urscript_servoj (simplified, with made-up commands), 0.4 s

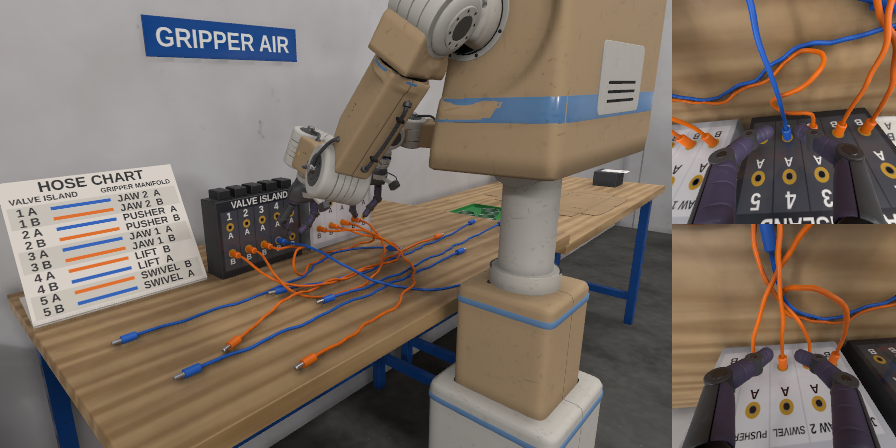R joints 39 -2 -25 65 -48 -76 -15, 521 -97 101, 35 8 -93, 3 99 10, 24, tips 0 -21 146, 0 20 146. L joints 34 4 -27 77 -41 -78 -26, 519 138 102, 43 -2 -90, 6 100 1, 24, tips 0 21 146, 0 -20 146. Torso joints 657. Base. Camera -351 815 416, 70 -66 -27, -69 -72 -3
right: servoj([0.6882, -0.0371, -0.4307, 1.1318, -0.8383, -1.3297, -0.2565])
right: rq_move(207)
right: set_thumb([0.000, -0.021, 0.146])
right: set_index([0.000, 0.020, 0.146])
left: servoj([0.5852, 0.0652, -0.4711, 1.3368, -0.7239, -1.3677, -0.4531])
left: rq_move(207)
left: set_thumb([0.000, 0.021, 0.146])
left: set_index([0.000, -0.020, 0.146])
set_torso([0.657])
set_base([0.000, 0.000, 0.0000])

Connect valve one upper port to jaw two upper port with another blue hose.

right: servoj([0.6920, -0.0408, -0.4374, 1.1274, -0.8327, -1.3311, -0.2558])
right: rq_move(206)
left: servoj([0.5822, 0.0683, -0.4643, 1.3391, -0.7279, -1.3651, -0.4552])
left: rq_move(206)
left: set_thumb([0.000, 0.020, 0.146])
set_base([0.000, 0.020, 0.0001])
